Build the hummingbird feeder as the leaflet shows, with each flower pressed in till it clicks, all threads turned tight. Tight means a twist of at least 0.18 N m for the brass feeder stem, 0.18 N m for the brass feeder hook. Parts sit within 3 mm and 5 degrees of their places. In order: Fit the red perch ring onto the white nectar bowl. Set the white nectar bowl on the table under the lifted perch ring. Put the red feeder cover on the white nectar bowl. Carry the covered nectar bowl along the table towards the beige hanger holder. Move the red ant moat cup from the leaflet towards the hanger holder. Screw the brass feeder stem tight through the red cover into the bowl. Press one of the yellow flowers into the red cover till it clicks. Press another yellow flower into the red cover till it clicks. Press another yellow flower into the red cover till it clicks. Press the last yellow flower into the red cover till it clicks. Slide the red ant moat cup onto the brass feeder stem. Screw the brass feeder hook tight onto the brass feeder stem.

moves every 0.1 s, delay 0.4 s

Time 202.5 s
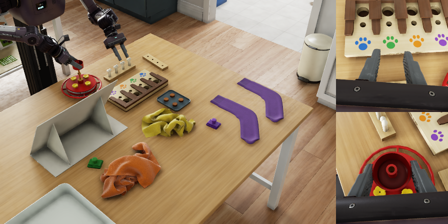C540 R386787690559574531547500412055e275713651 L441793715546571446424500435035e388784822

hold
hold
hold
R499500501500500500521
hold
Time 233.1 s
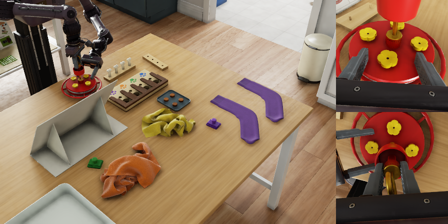C540 R384789690500600500461500408025e321694661 L388812699472537412405500531072e380785830

R500500500500553500500e502500501
R500500500500553500500e502497502
R500500500500553500500
R500500500500553500500e501501500
R500500500500552500500e501498501
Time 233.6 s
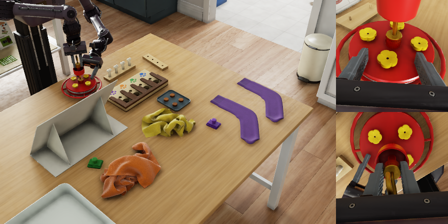C540 R384789690500600500401500484025e321694661 L388812699472537412405500531072e380786830

R500500500500552500500e501499501
R500500500500553500500e501499501
R500500500500553500500
R500500500500553500500e501500500
R500500500500553500500e501498501
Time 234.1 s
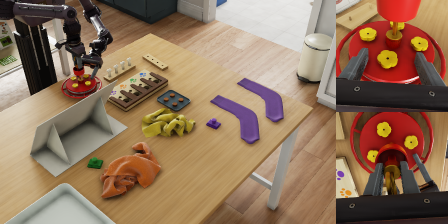C540 R384789690500600500434500575025e322694661 L388812699472537412405500531072e380785830

R500500500500553500500
R500500500500553500500e500510497
R500500500500541500500
R500500500500519500500
hold
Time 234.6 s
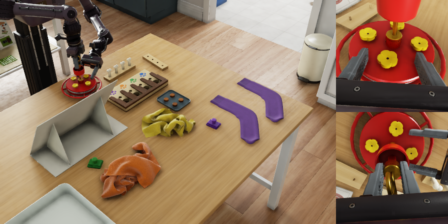C540 R384789690500600500528500596025e322694661 L388812699472537412405500531072e380785830

hold
R500500500500500500527
hold
hold
hold
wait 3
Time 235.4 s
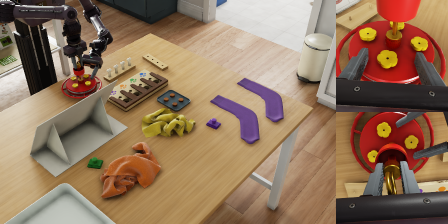C540 R384789690500600500569500573025e322697660 L388812699472537412405500531072e380785830

hold
R499500500500496500500
R499500500500478500500
R499500500500459500500e501491503
R500500500501451500500
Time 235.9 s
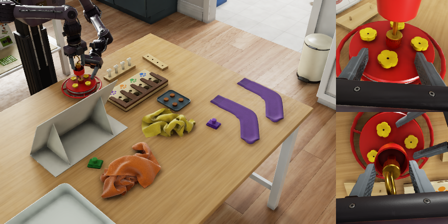C540 R385789690500600500569500573052e322697660 L388812699472537412405500531072e380785830

R500499500500449500500
R500500500500448500500e503488506
R500500500500449500500
R499499500500449500500
R499500499500449500500e502488506
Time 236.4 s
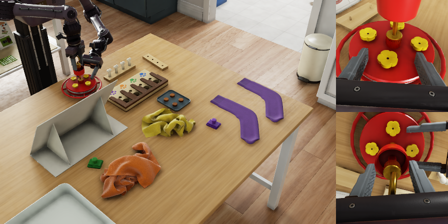C540 R384789690500600500524500597052e322694661 L388812699472537412405500531072e380785830

R499500500500449500500
R499500500500449500500
R500500500500449500500e502488507
R500499500500449500500
R500499500500448500500
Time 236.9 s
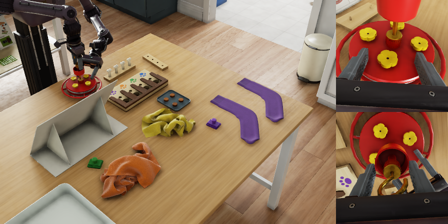C540 R385789690500600500432500573052e323688664 L388812699472537412405500531072e380785830

R499500500501449500500e501496503
R500500500501449500500
R499500499500452500500e500502499
R499500499500470500500
hold
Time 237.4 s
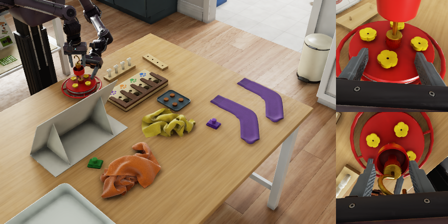C540 R384789690500600500401500485052e324682668 L388812699472537412405500531072e380785830

hold
R500500500500500499460
R500500500500500499460
R500500500500500500460
hold
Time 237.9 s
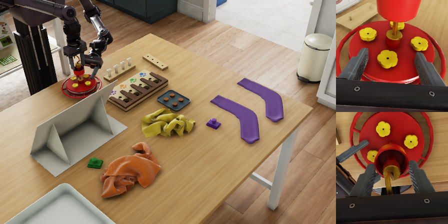C540 R384789690499600500431500427052e324682668 L388812699472537412405500531072e380786830

R499500500500500500460
R499499500500501500471
hold
R499499500500500500500
R499499500500503500500
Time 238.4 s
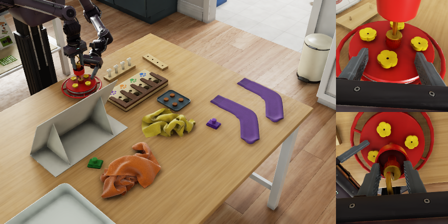C540 R385789690500600500432500427029e324682668 L388812699472537412405500531072e380786830

R499500500500522500500
R500500500500541500500
R500500500500550500500
R500500500500551500500
R500500500500551500500e500511495
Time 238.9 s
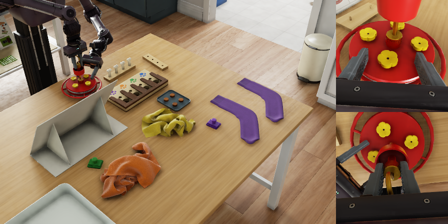C540 R384789690500600500430500429025e323682667 L388812699472537412405500531072e380786830

R500500500500551500500
R500500500500552500500
R500500500500552501500e501510497
R500500500500551501500
R500500500500551500500
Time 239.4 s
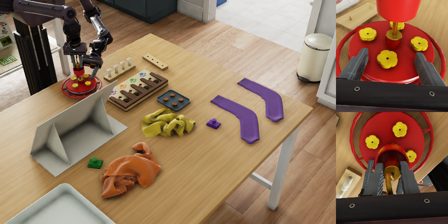C540 R384789690500600500400500510025e322689663 L388812699472537412405500531072e380785830

R500500500500551500500e501501500
R500500500500551500500
R500500500500551500500e501504499
R500500500500552500500
R500500500500552500500e502500501
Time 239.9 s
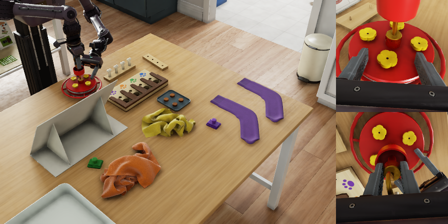C540 R384789690500600500453500588025e321695661 L388812699472537412405500531072e380786830

R500500500500548500500
R500500500500529500500e501500501
R500499499500510500500
hold
hold
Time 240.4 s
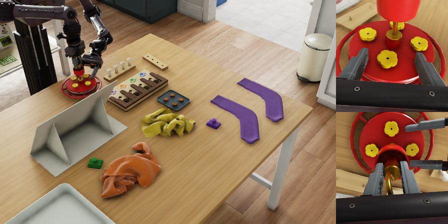C540 R384789690500600500548500588025e322696660 L388812699472537412405500531072e380785830

R500499499500500500527
hold
hold
R500500500
hold
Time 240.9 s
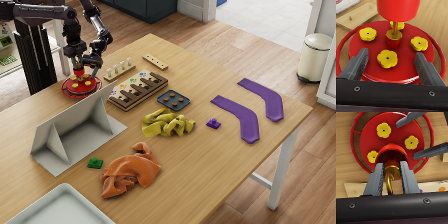C540 R384789690500600500569500573025e321696660 L388812699472537412405500531072e380786830

hold
R499500500500496500500
R499500500500479500500
R499500500500461500500
R500500500500453500500e502490504
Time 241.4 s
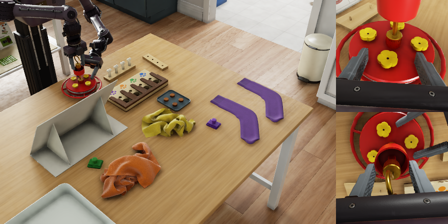C540 R385789690500600500569500572052e322696660 L388812699472537412405500531072e380785830

R500500500500452500500
R500499500500452500500
R499500500500451500500e503489506
R499500500500451500500
R500499500500452500500
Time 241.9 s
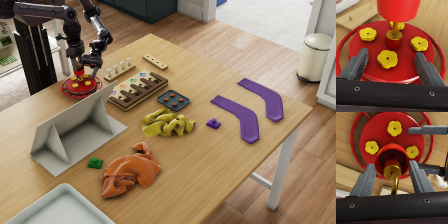C540 R385789690500600500517500599052e322693661 L388812699472537412405500531072e380785830

R500500500500452500500e503489507
R499500500500452500500
R499500500500451500500
R500500500500452500500e503488508
R500499500500452500500e502493505
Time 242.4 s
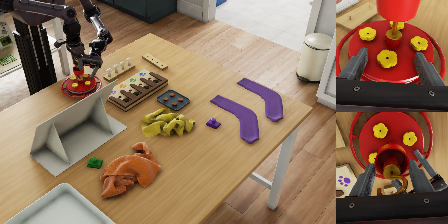C540 R385789690500600500432500573052e323688664 L388812699472537412405500531072e380785830

R499499500500452500500
R499500499500451500500e501498502
R500500499500451500500e501502499
R500500500501452500500
R499500500500455500500e500503499
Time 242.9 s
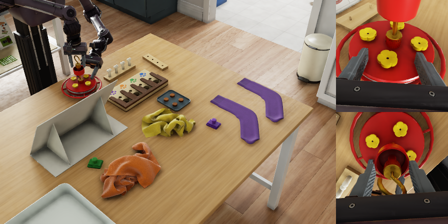C540 R384789690500600500401500489052e324682668 L388812699472537412405500531072e380785830

R499500500500472500500
R499500500500491500500
hold
R500500500500500500460
R500500500500500500460
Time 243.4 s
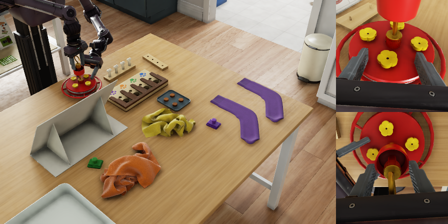C540 R384789690499600500444500417052e324682668 L388812699472537412405500531072e380785830

R500500500500500500460
hold
hold
R499500499500500500461
hold
hold
